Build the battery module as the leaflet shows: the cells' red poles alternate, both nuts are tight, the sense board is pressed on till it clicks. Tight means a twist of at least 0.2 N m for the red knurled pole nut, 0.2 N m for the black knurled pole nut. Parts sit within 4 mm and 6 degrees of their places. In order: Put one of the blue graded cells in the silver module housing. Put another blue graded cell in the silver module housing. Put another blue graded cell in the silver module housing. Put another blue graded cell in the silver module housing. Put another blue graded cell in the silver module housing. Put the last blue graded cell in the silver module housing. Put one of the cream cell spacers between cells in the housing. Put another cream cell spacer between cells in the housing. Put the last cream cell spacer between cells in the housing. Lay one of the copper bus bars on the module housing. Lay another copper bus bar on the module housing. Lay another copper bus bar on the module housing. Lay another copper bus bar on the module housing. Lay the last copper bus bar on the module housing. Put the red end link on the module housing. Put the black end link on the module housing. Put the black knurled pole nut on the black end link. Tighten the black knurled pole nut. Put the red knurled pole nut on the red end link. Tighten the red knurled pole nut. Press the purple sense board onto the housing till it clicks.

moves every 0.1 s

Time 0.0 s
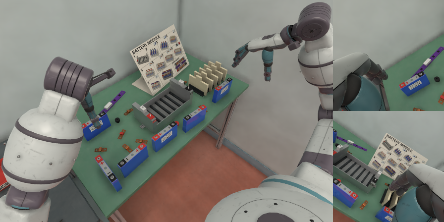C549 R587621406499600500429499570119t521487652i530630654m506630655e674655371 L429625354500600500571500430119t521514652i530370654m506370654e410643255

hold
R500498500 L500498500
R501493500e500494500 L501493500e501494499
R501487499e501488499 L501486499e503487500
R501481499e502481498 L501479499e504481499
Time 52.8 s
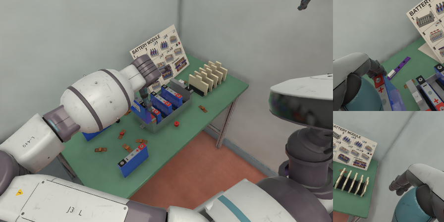C549 R646576434500600501451499587119t521487652i530630654m506630655e723605370 L468648395500600500568500427119t522527645i531362649m507364651e414593280

L526495546e517494554
L526498547m500516502e519495552
L525508545i499522506m500516503e519503548
L523521541501500500500e519509544
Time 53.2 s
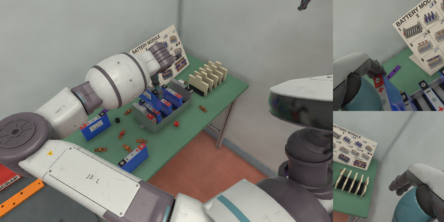C549 R646575434500600501451499587119t521487652i530630654m506630655e723605370 L478651414500600500569500428119t522527645i530362649m506364652e422593303

L518531532e516514535
L513539523i499524506e512519526
L507539512e506520514
L503533506e502517506
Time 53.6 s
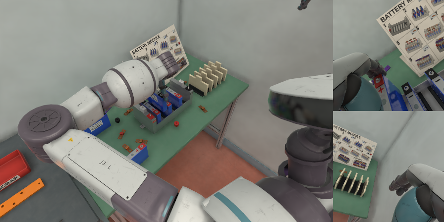C549 R646575434500600501451499587119t521487652i530630654m506630655e723605370 L483667423500600501569500428119t522527645i530362649m506364652e427599314

L500526500501499500500e501514503
L500518499e500510501
L500506499e499504499
Le499501499
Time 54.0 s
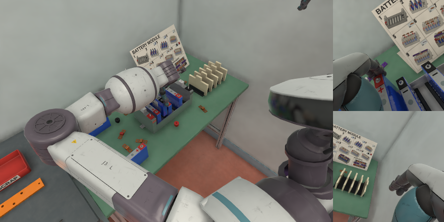C549 R646576434499600500451499587119t521487652i530630654m506630655e723605370 L483674423500600501570501428119t522527645i530362649m506364652e427604316

hold
hold
L500497499
hold
hold
L500497499
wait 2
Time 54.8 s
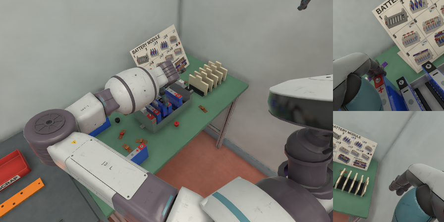C549 R646575434499600501451499587119t521487652i530630654m506630655e723605370 L483674423500600501570501428119t522527645i530362649m506364652e427604315

hold
L501502499499500501500
L501508500498500502500
L501516500
L500519500e502509503
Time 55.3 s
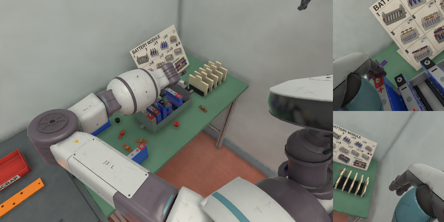C549 R646575434499600501451499587119t521487652i530630654m506630655e723605370 L483678423498600500570501428119t522527645i530362649m506364652e428606317

L500519499t497486504m500517502e502508503
L501515499e502507503
L501512499e501507501
L501507500e501505501
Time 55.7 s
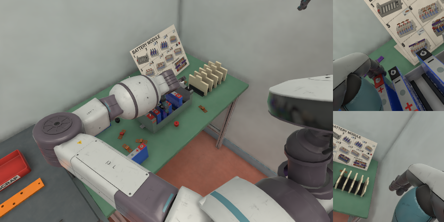C549 R646575434499600501451499587119t521487652i530630654m506630655e723605370 L483687423498600500570501428119t522527645i530362649m506364652e428610317

L500503500e500502500
hold
L500498499
hold
L500500500t502488504i500518505m500513502
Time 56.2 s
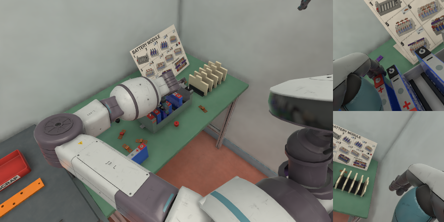C549 R646575434499600501451499587119t521487652i530630654m506630655e723605370 L483688423498600500570501428119t522527645i530362649m506364652e428611317

Lt497496501i500506502m500504501
Lt499500500i499500500m500499500
L500499500t499501499i499500500
Lt499502499i500501500m500500499
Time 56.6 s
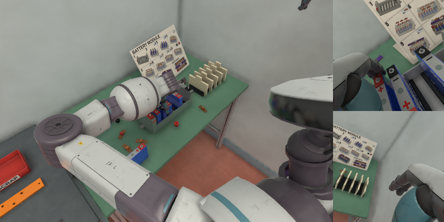C549 R646575434499600501451499587119t521487652i530630654m506630655e723605370 L483688423498600500570501428119t523528644i530359648m506361651e428611318

Lt499501499i500501500m500500499
Lt499502498i500498499m500498498
Lt497506497i500494495m500493494
Lt496509493i500489491m500489490
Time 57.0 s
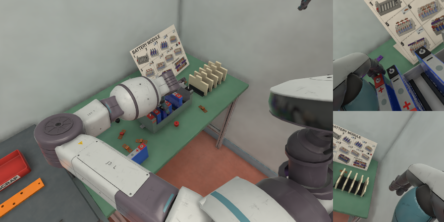C549 R646575434499600501451499587119t521487652i530630654m506630655e723605370 L483688423498600500570501428119t522533642i530357646m506359648e428611318

Lt499505495i500492492m500490491
Lt501501498i500496496m500494495
Lt501497502i500499500
L500499500t501499501i500499499m500498499
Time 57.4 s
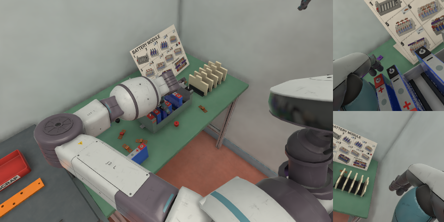C549 R646575434499600501451499587119t521487652i530630654m506630655e723605370 L483688423498600500570501428119t521537638i530349639m506349640e428611317

L500489499i500499499
L498477499500499500500e499486498
L489467496500493500500i500499500e497481495
L477463492500486500500e495481491
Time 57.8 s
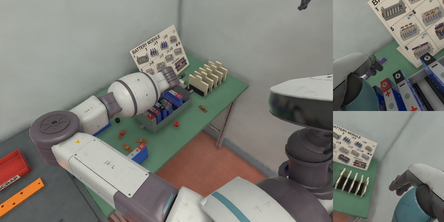C549 R646575434499600501451499587119t521487652i530630654m506630655e723605370 L482680422498600500572501431119t522537638i530348638m506347639e428606316

L464473487500479500500e493488488
L453484485500474500500e492493486
L448495482499471500500e492499486
L447495483500470500500e493500487
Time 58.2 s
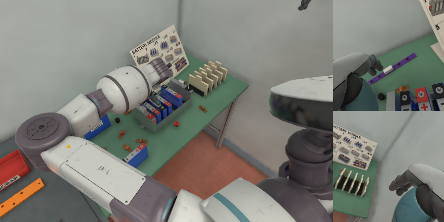C549 R646575434499600501451499587119t521487652i530630654m506630655e723605370 L464672416499600500592501460119t522537638i530348638m506347639e425603311

L448497483499470500500e494501489
L448498482499470500500e495503491
L448497483499470500500e496500492
L448497482499470501500e498487494
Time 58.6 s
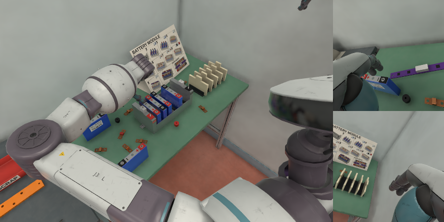C549 R646575434499600501451499587119t521487652i530630654m506630655e723605370 L443670409500600500600500501119t522537638i530348638m506347639e422604306

L447497482499470501500e500474496
L448497482500470501500e502469498
L448496483500470500500e503471499
L448497483500470500500e503480501
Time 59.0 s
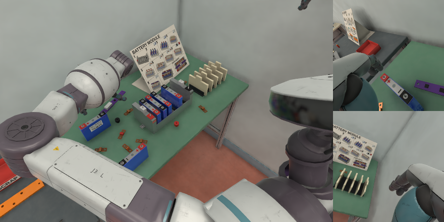C549 R646575434499600501451499587119t521487652i530630654m506630655e723605370 L422669402501600500590499543119t522537638i530348638m506347639e422593304

L452509484499473501500e502497503
L459520487499477501500e501510505
L474526491499485501500
L488524496
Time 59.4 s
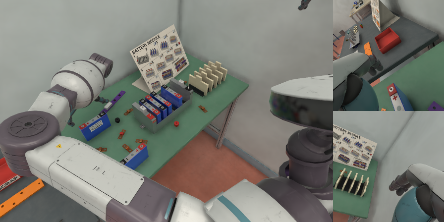C549 R646575434499600501451499587119t521487652i530630654m506630655e723605370 L405675396501600500572500570119t522537638i530348638m506347639e423595305

L498514499500499501500
hold
L501500500
L500500500
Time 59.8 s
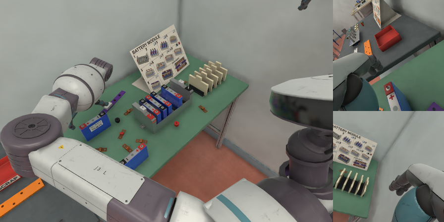C549 R646575434499600501451499587119t521487652i530630654m506630655e723605370 L405679396500600500571500570119t522537638i530348638m506347639e422597306

hold
hold
hold
L500500501
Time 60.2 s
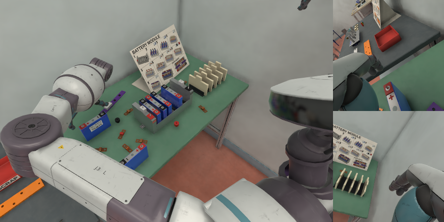C549 R646575434499600501451499587119t521487652i530630654m506630655e723605370 L405679396500600500571500570119t522537638i530348638m506347639e422597306

hold
hold
hold
L499508500
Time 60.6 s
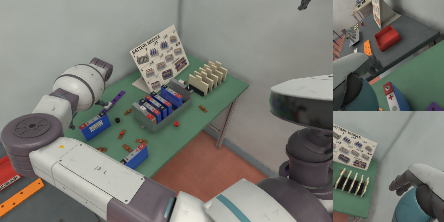C549 R646575434499600501451499587119t521487652i530630654m506630655e723605370 L405679396500600500571500570119t522537638i530348638m506347639e423597306

L498517501
L498523501
L499524501e501509504
L500520500e501507504
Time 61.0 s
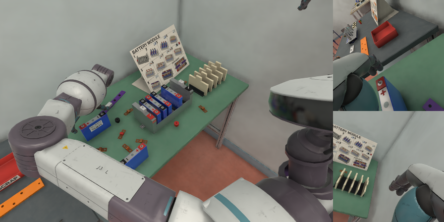C549 R646576434499600501451499587119t521487652i530630654m506630655e723605370 L404689396500600499571501570119t522537638i530348638m506347639e423601307

L500514500e501505503
L500506501
hold
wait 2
Lt500496503i500504503m499504503
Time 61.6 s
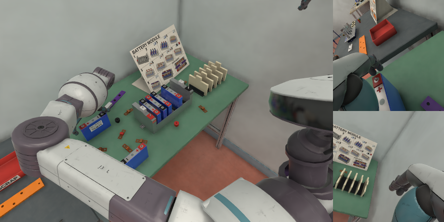C549 R646575434499600501451499587119t521487652i530630654m506630655e723605370 L404691397500600500571500570119t522537638i530348638m506347639e423602308

Lt500492505i500507506m499507506
Lt500489507i500510508m500510508
Li500511508m500510508
Lt500504497i500511507m500511507
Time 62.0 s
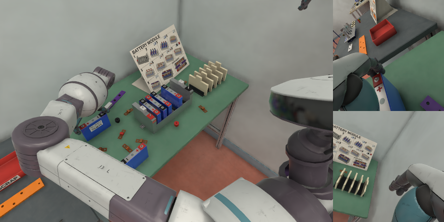C549 R646575434499600501451499587119t521487652i530630654m506630655e723605370 L404691397500600500571500570119t522530643i530357646m506358648e423602308

Li500501500m500511506
Lt500499500i499504501m500500499
Lt500484508i499508503m500500498
Lt500475511i499516505m500503498
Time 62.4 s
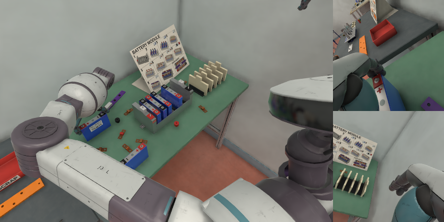C549 R646575434499600501451499587119t521487652i530630654m506630655e723605370 L404691396500600499571501570119t522531642i530361648m506361649e423602308

L500500500500499500500t500477509i500519506m500507501
Lt501477508i499524508m500512504
Lt501476507m500512504
hold
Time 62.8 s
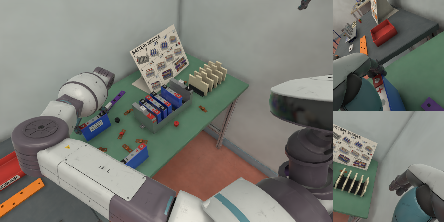C549 R646575434499600501451499587119t521487652i530630654m506630655e723605370 L404691396499600499571501571119t522528645i530362649m506363651e423602308

hold
hold
L500493500
L500484500
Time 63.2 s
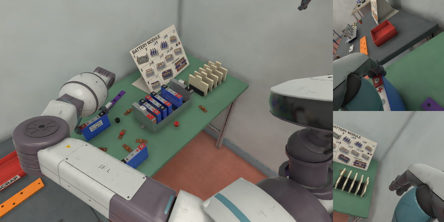C549 R646575434499600501451499587119t521487652i530630654m506630655e723605370 L404691396499600499571502571119t523526645i530361649m506363651e423602308

L500476500
L501474500
L501479500
L501489500t497477507i499524507
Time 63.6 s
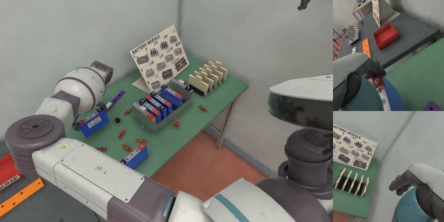C549 R646575434499600501451499587119t521487652i530630654m506630655e723605370 L404683397500600500571501571119t524526645i530361649m505363651e423599307

hold
hold
L501488500
L502477500500501500500e500488497
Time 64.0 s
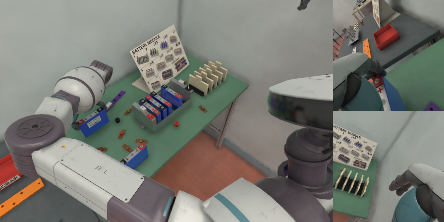C549 R645576434500600500451499587119t521487652i530630654m506630655e723605370 L404682397500600499571501571119t522527645i531361649m506363651e423599307

L505464501500502500500e501481498
L509459502500504500500t498475507m501509501e502476498
L517455506500507500500e505466500
L523454509500511500500e507465501
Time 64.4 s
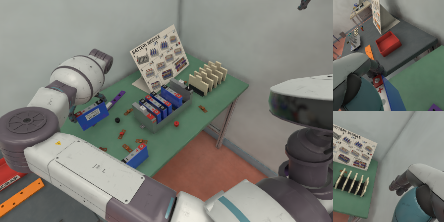C549 R646575434499600501451499587119t521487652i530630654m506630655e723605370 L407667398499600500575501567119t522527645i531361649m506363651e424589305

L532459513499515499500e508470502
L537468515499518499500e507480504
L540476517500519500500e507484505
L540483517500519500500e507488507
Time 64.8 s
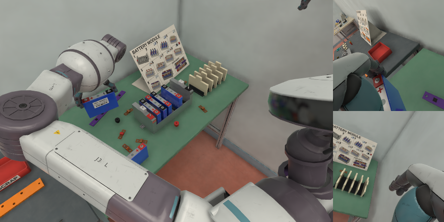C549 R646575434499600501451499587119t521487652i530630654m506630655e723605370 L421654404499600499588501547119t522526645i531361649m506363651e427579307

L541491516500519500500e507491508
L540491517500519499500e507491508
L540492516500519499500e507492508
L540493516500519500500e507493508
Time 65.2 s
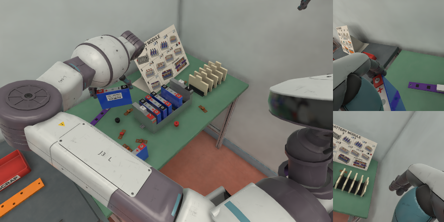C549 R646575434500600501451499587119t521487652i530630654m506630655e723605370 L438652411499600499598501521119t522526645i531361649m506363651e430576311

L540493516501519500500e507495509
L540492517501519499500i498525507e508493509
L540493516500519499500e509494511
L540493516500519500500e509493510
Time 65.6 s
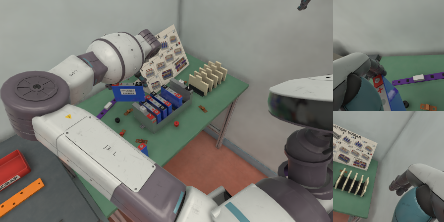C549 R646576434500600500451499587119t521487652i530630654m506630655e723605370 L454650418499600499600501493119t522526645i531361649m506363651e433574315

L541492517501520500500e509495511
L540492517501520500500e509496511
L540493516500519499500e507500510
L540495515500519499500e507505512
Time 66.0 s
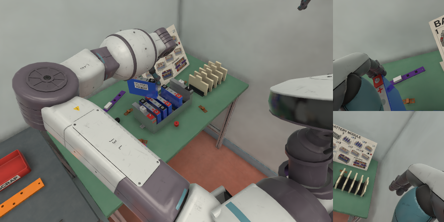C549 R646575434500600501451499587119t521487652i530630654m506630655e723605370 L471648426498600499594501465119t522526645i531361649m506363651e437572320

L539498516501519499500e507505512
L539502517501519500500e508505513
L539511516500519500500e508508514
L538522515500518499500e508514516
